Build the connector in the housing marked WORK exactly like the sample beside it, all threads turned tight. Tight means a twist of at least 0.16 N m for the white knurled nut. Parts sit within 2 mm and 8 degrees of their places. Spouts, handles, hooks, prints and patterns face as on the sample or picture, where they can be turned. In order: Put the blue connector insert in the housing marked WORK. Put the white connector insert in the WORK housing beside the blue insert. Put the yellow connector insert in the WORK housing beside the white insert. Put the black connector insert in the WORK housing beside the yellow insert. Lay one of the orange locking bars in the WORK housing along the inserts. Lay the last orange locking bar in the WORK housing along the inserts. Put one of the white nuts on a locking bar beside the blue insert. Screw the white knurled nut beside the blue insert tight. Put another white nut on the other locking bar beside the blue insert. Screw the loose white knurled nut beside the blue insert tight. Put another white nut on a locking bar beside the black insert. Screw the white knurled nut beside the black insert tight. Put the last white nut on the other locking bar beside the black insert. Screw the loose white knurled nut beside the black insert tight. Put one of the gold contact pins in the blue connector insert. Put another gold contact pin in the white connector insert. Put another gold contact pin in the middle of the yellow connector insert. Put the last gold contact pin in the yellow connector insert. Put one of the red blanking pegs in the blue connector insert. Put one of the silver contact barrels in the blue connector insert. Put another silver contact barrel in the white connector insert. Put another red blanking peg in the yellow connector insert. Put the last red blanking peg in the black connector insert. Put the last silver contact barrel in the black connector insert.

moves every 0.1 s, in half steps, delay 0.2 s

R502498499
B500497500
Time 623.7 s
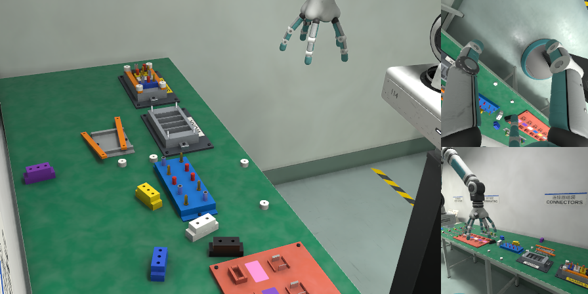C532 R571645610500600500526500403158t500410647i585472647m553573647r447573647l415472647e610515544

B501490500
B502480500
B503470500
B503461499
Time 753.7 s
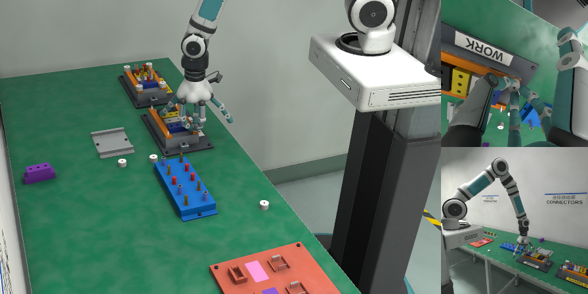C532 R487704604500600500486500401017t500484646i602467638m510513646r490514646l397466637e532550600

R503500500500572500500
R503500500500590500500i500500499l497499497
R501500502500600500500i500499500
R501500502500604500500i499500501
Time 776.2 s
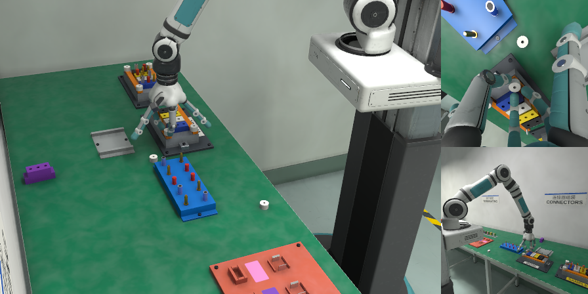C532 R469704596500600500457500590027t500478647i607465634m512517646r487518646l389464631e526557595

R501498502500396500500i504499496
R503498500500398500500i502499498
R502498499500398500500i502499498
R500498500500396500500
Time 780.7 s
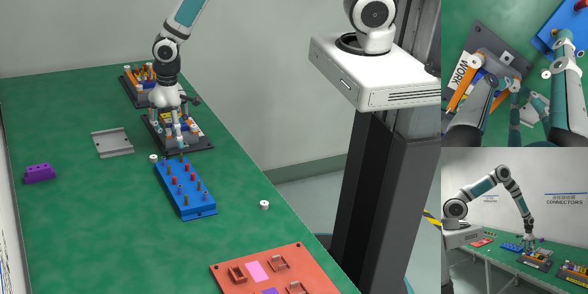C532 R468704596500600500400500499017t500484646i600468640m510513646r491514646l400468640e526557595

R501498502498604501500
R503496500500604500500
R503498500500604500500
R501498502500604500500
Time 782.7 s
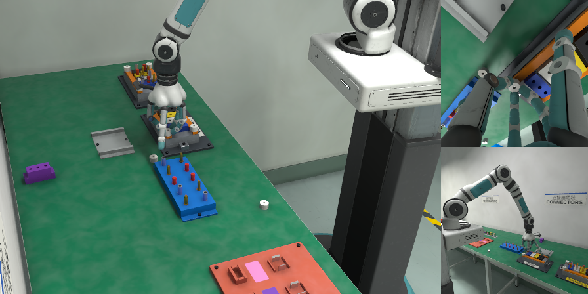C532 R469704597500600500598500521017t500483647i600468640m510513646r490513647l400468640e527557595

R501496502500490500500t500500499r499501500
R500498500500482500500t500500499m501501500r499501500
R502498499500460500500t500497499m502503500r498503500
R503498500500436500500
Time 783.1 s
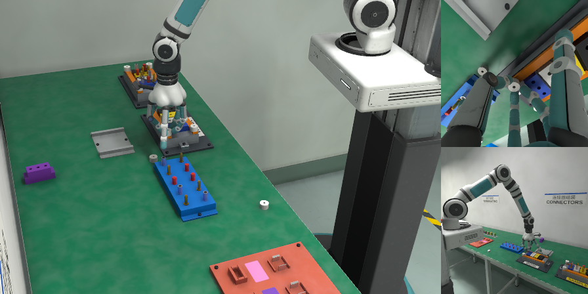C532 R469704597500600500596500527021t500481647i600468640m511514646r489515647l400468640e527557595

R501498502500416500500t500497500i502499499l498499499
R501498502500402500500i506498495l494498495
R501498502500398500500i508497493m500501500r499501500l492497493
R501498502500396500500i507498495m500501500l493498495
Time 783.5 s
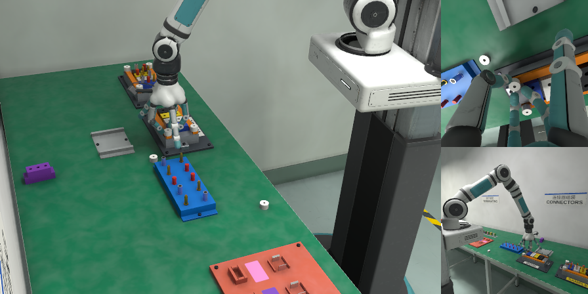C532 R469704596500600500574500567027t500478646i600468640m513517646r488517647l400468640e527557595

R501500502500396500500i506498495l494498495
R503500500500398500500i510497491l490497491
R503498500498398501500i506498495l494498495
R501498502498396501500i506498495l495498495
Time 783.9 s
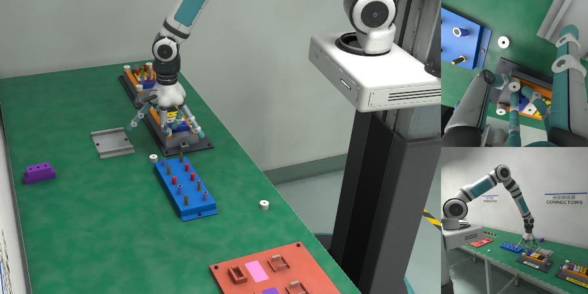C532 R469704597500600500505500600028t500478646i605466636m513518646r487518647l395466636e526557595

R501498502500396500500l498499498
R500498500500396500500
R500498500500396500500
R503500500500398500500
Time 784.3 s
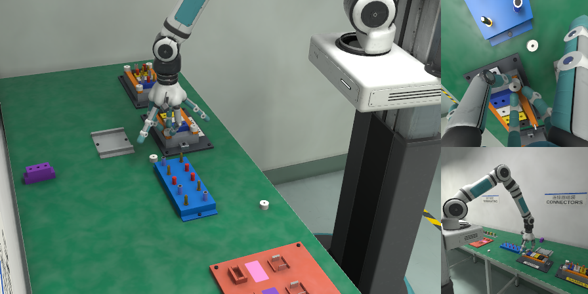C532 R469704597500600500433500574028t500478646i613463630m513518647r487517647l388464630e527557595

R503498500500398500500
R503498500500396500500
R501498502500396500500
R501498502500398500500
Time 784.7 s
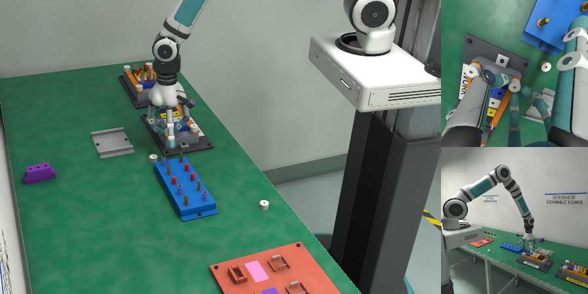C532 R469704596500600500400500505028t500478646i612464630m513518647r487518647l388463630e527557595

R501498502500398500500
R501498502501396502500
R503498500501396502500
R502498499500396500500
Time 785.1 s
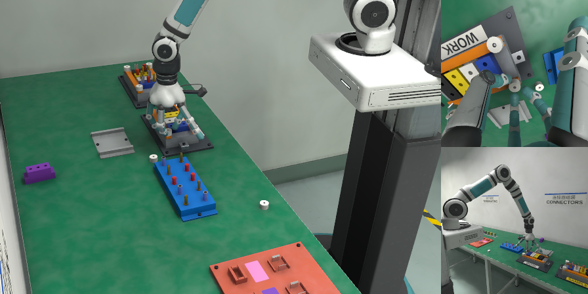C532 R469704597500600500426500433028t500478646i612464630m513518647r487518647l388463630e526557595

R500498500500398500500
R501500502500398500500
R504498502500396500500
R503498500500396500500
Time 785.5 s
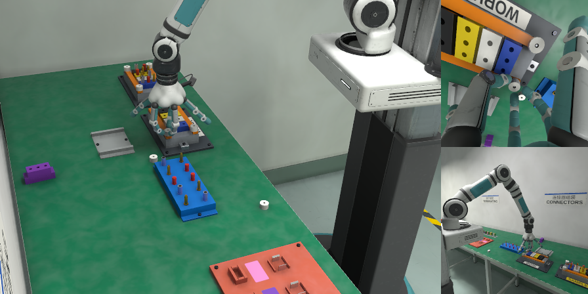C532 R468704596500600500496500400028t500478646i612464630m513518647r487518647l388463630e527557595

R501498502500398500500
R501498502500398500500
R501500502500408500500
R503500500500424500500
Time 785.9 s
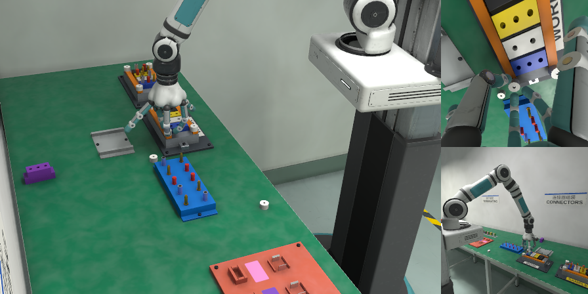C532 R469704597500600500568500427028t500478646i612464630m513518647r487518647l388463630e527557595

R503500500500452500500
R500498500498480501500
hold
hold
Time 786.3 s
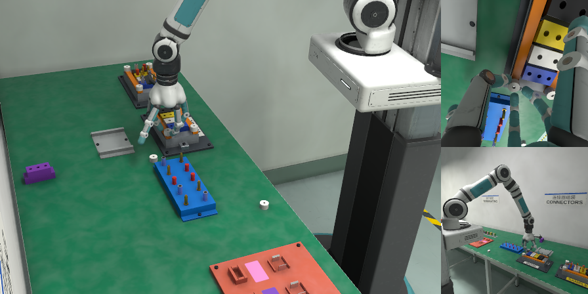C532 R469704597500600500597500474028t500478646i612464630m513518647r487518647l388463630e526557595

R503498500500502500500
R503498500500504500500t500503500m498497500r503497500
R503500500500508500500t500504500m497496500r503496500
R501500502500514500500t500504500r503496500
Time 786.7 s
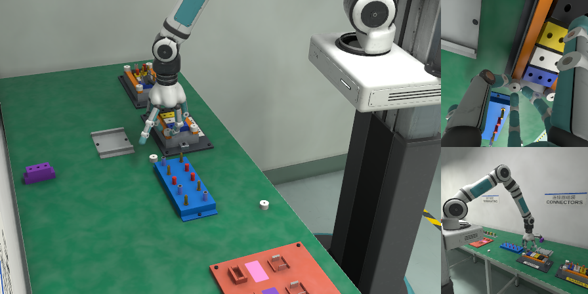C532 R468704596500600500597500476028t500478646i612464630m513518647r487518647l388463630e526557595

R501498502500522500500t500504500m497496500r503495500
R503498500500542500500t500505500m497496500r503496500
R503498500500566500500t500502499m499498499r502498498
R501498502500584500500t500505496i499500501m497496496r503495496l503501502
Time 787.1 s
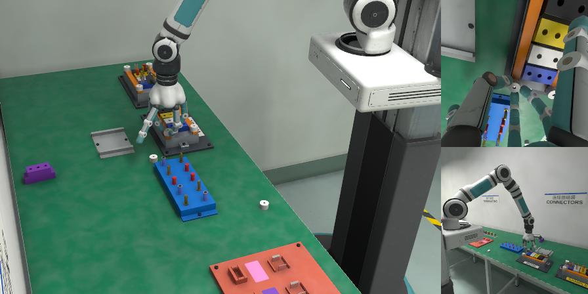C532 R469704596500600500594500466020t500482647i612464630m511514647r490515647l388463630e526557595

R501500502500596500500t500510494i496501504m494493494r505492494l506502505
R501498502500602500500t500510494i493502506r505491494l506502505
R503496500500604500500i493502506l506502505
R503496500500604500500i494502505l506502505
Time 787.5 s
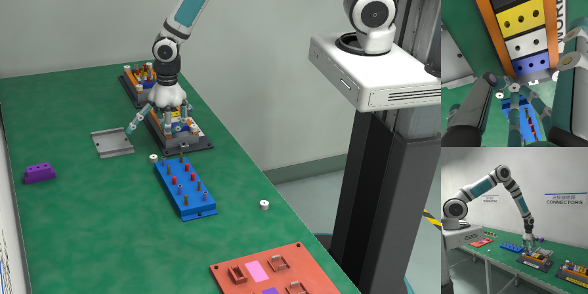C532 R469705596500600500558500418018t500483646i611464631m510513646r490514647l390464632e526558595

R501498502500604500500i494502505l506502504
R501498502500604500500l506502504
R501496502500604500500l506502504
R501496502500604500500i498501501l507502504
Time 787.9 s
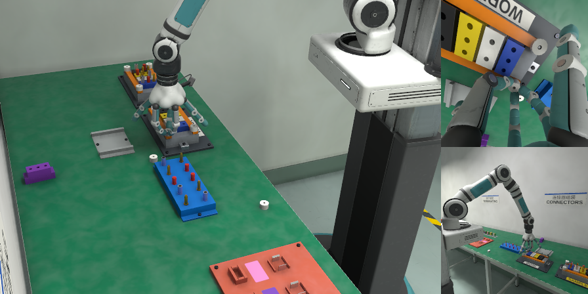C532 R469705596500600500482500402017t500483646i603466637m510513646r490514646l397467637e526557595

R503496500500604500500l507502504
R504498502500604500500i498501501l507502504
R502498503500604500500i496501502l506502503
R504496502498604501500i495502503
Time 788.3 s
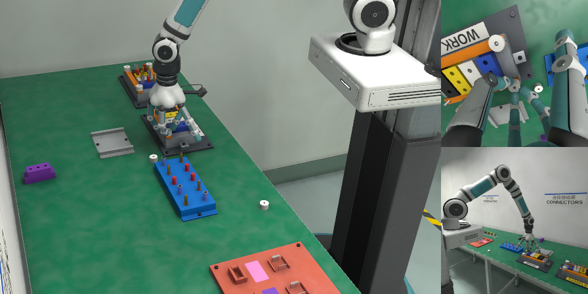C532 R468704596500600500417500444017t500483646i599468640m510513646r490514646l405469642e526557595

R503496500498602501500
R503498500500602500500t500508496i495501502
R503498500500604500500
R503496500500604500500i497501501r505491495
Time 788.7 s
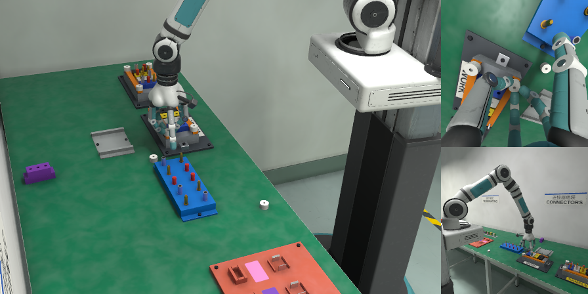C532 R468704596500600500402500519017t500484645i595469642m510513646r491514646l411471645e526557595

R504496502500604500500i497501501
R503498500500604500500
R503498500498604501500
R503496500498604501500
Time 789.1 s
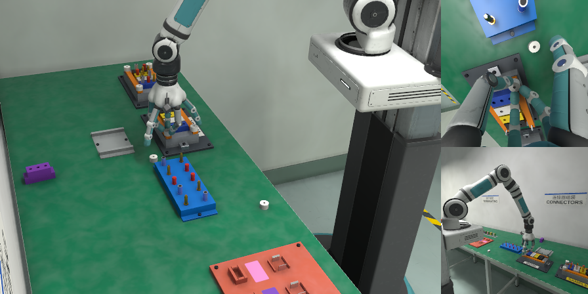C532 R468704597500600501444500583017t500483646i591470644m510513646r491514646l408473644e526557595

R503496500500604500500
R503498500500604500500
R503498500500604500500
R503496500500604500500
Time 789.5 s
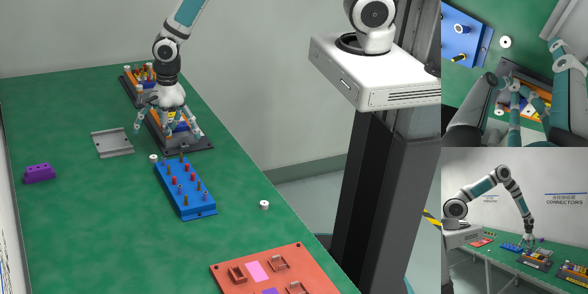C532 R469704597500600500520500598017t500483646i589471645m510513646r491514646l411471645e526557595

R503496500500604500500
R503498500500592500500
R501498502500574500500t500509495m494494496r503492496
R501496502500548500500
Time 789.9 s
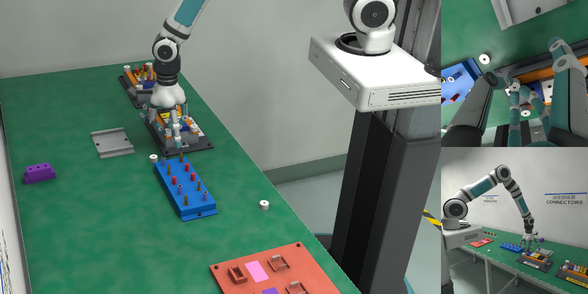C532 R469704596500600500584500555017t500483646i589471645m510513646r491513646l411471645e526557595

R503496500500520500500
hold
hold
R502496499500496500500t500507497m496496497r503494497
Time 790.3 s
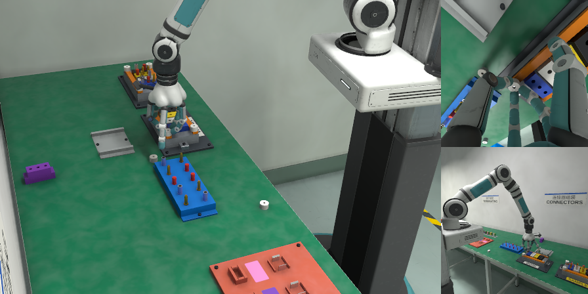C532 R469704597500600500598500520017t500483646i589471645m509513646r490513646l411471645e526557595

R503496500500494500500t500502499m499499499r501498499
R501496502500492500500t500499500m500501500r500501500
R501496502500492500500r500501500
R502496499500490500500t500499500m501501500r500501500
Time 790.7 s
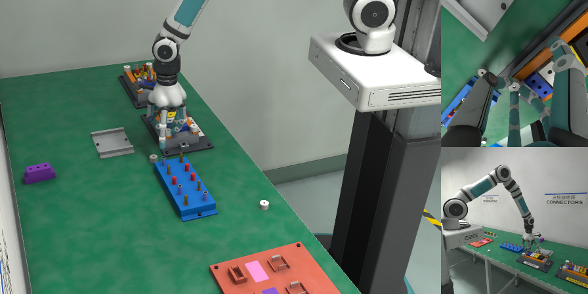C532 R469704597500600500598500522018t500482646i589471645m510513646r490513647l411471645e526557595

R502498499500482500500r499501500
R501498502500460500500t500497500i502500499m502502500r498503500l498500499
R501498502500436500500m502502500
R501498502498416501500i505498497m502502500r498502500l495498497
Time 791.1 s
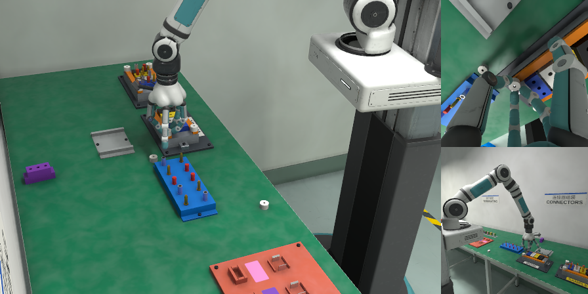C532 R469704596500600500595500531021t500481646i589471645m510515646r489514647l411471645e526557595

R501498502498404501500i513495493r499502500l488496493
R501498502500400500500i514495492m501502500l487495492
R503498500501398502500i515495490l485495490
R503500500500398500500i511497492l488496491
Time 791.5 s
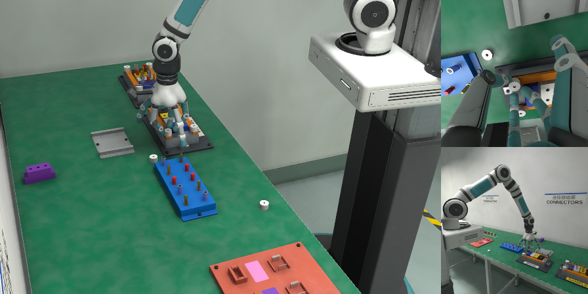C532 R469704597500600500561500579026t500478646i595469642m512517646r487517647l406469642e527557595

R503498500500398500500i508498494
R501498502500398500500l495499496
R501498502500398500500i502499498l497499498
R501500502500398500500
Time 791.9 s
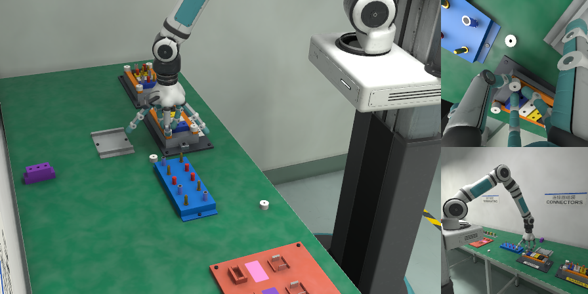C532 R469704596500600500487500599028t500478646i611464631m513518646r487518647l390464632e527557595

R501498502500398500500
R503498500500398500500
R502498499500398500500i501500499
R500498500500398500500
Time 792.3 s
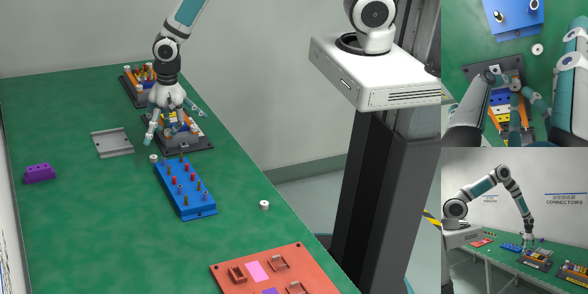C532 R469704597500600500421500562028t500478646i612463630m513518646r487518646l388464630e527557595

R501498502500398500500l498499498
R503498500500398500500
R503498500500398500500i502499498
R501498502500398500500
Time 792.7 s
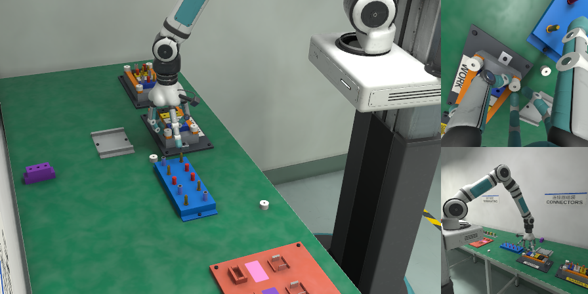C532 R469704597500600500401500488028t500478646i611464631m513518646r487518646l389464631e527557595

R501500502500406500500
R503502500500422500500i501500499
R503500500500446500500
R501498502500476500500
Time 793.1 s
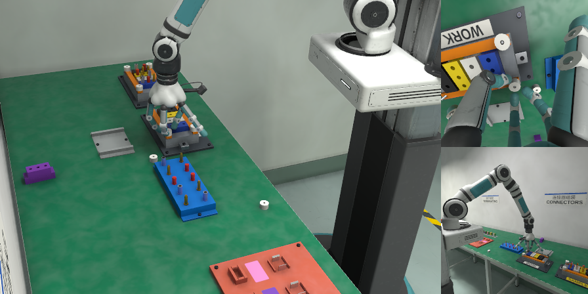C532 R469704597500600500436500423028t500478646i613463629m513518646r487518646l387463629e527557595

R498498501500494500500
Rt500498501
R501500502
Rt500499501r500499500
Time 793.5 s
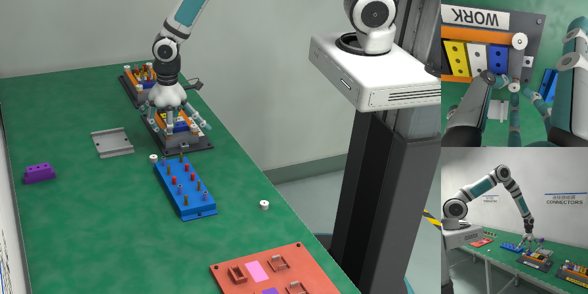C532 R469704596500600500456500410027t500479646i611464631m513518646r487518646l387463629e526557595

R501500502501504502500t500503501m498497500r502496500
R501500502501506502500t500503501r503496500
R501500502500512500500t500504500m498496500r503496500
R503498500500520500500t500500499m498496500r503496500
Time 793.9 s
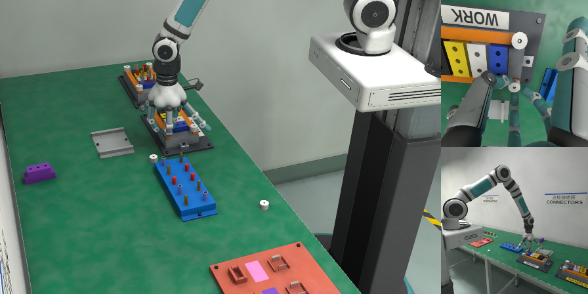C532 R469704596500600500455500411024t500481646i611464631m512517646r488516647l387463629e526557595

R503498500498538501500t500499500m497496500r500500499
R503498500498558501500t500503499m499499499r502497498
R502498503500580500500t500510496i499500500m496495496r505493495l502501502
R501498502500596500500t500515492i496501503m493491493r508488493l505502505
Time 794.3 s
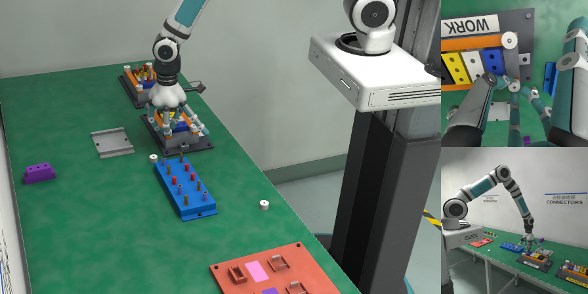C532 R469704596499600500436500423020t500481647i611464631m511514647r490515647l387463629e526557595

R501500502500602500500t500515491i494502505m491489492r508486491l507503506
R501498502500604500500t500514492i495502504l507502506
R501500502500604500500i497501503r507487492l506502505
R501500502498604501500t500509496m493494496r504490495l506502505
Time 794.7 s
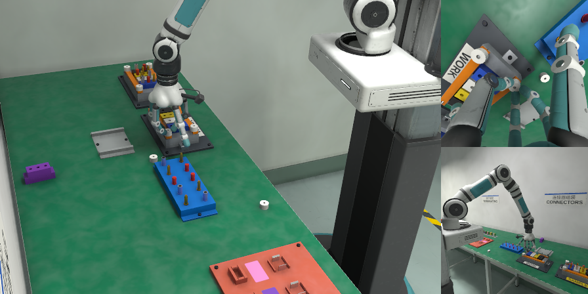C532 R469704596500600500401500485016t500485645i604466637m511513646r492514646l392465634e526557595

R501500502498606501500t500504498i502499499m495497498r502493497l504501503
R501500502500606500500t500503499i503499498m497499499r501495498l499500499
R504500502500604500500i504499497l497499497
R504500502500604500500i504499497l495498496
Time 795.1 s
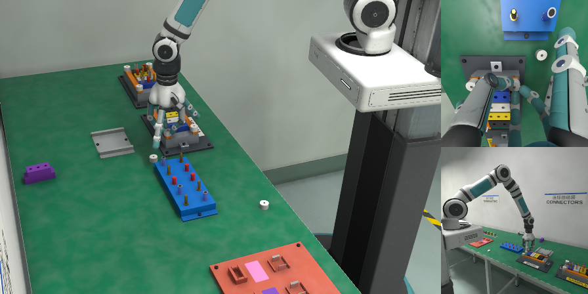C532 R468704596500600500421500561017t500484646i602467638m511513646r492514646l398467639e526557595

R503500500500606500500i504499497l494498495
R503500500500606500500i503499497
R504500502498604501500
R504500502498604501500
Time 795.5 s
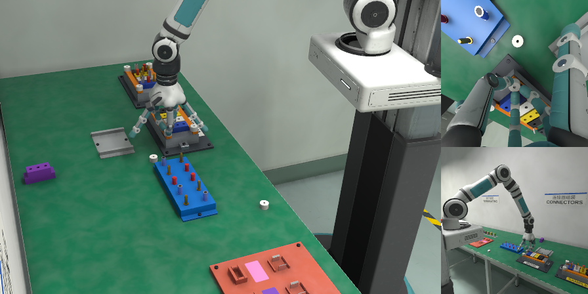C532 R468704596500600500488500599017t500484646i606466635m511513646r491514646l397466637e526557595

R503500500500604500500
R503500500502604499500
R503500500500602500500
R503500500500586500500
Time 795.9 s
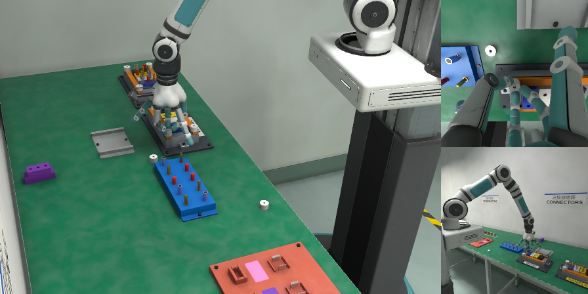C532 R468704596500600500562500578017t500484646i603467638m511513646r492514646l396466637e526557595

R503500500500564500500
R503500500500536500500
hold
Rt501505497i505498496m495500498r499494498
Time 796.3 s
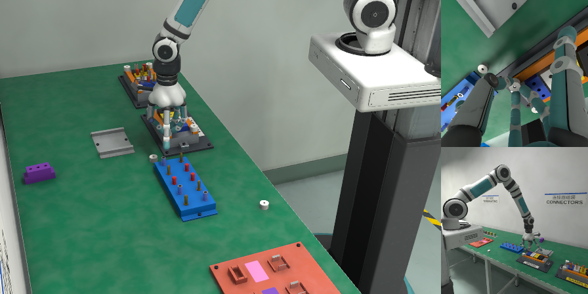C532 R469704596500600500595500531017t500484646i603467638m511513646r493515646l396466637e526557595

hold
Rt500504498i503499497m496500499r499496499l497499497
R502500503500494500500t500501500i499500501m499500500r500498500l499500499
R502500503500488500500t500500501i497501503m501500500r500501500l499500500
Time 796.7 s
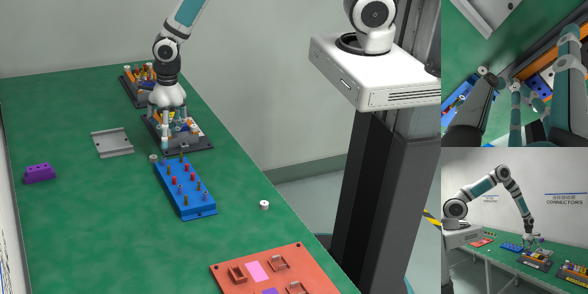C532 R469704596500600500596500530017t500484646i606465635m511513646r493515646l396466637e526557595

R501500502500486500500t500499500i496501503
R501500502500486500500i498501502m501501500r499501499
R501500502500490500500t500499499
R501498502500488500500t500497500m502503500r498503500l501500501
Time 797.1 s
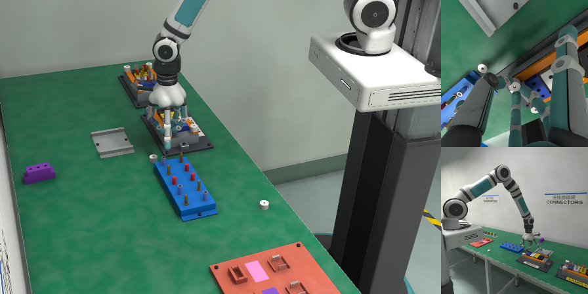C532 R469704596500600500593500538019t500482647i602467638m512513646r493516646l397467638e526557595

R501496502500464500500t500496500m502503500r498503500
R501494502500438500500t500496500
R501496502500418500500t500498500i505498496r498501501l496499497
R503498500500406500500i508497493m500501501r497500501l494498495
